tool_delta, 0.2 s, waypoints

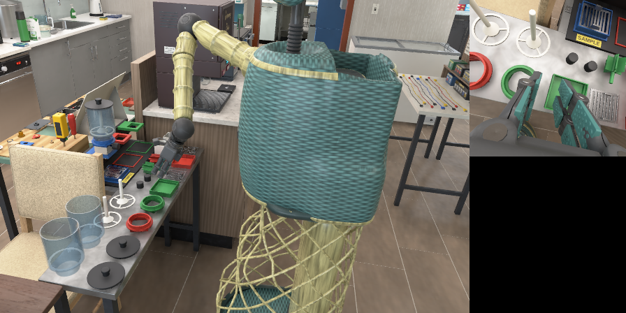R -279 807 1388, -45 89 10, 21 0 98, 30. Base. Camera 952, 2 46 89, 100 -4 0

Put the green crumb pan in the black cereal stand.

R475515514500503500500 B500500500
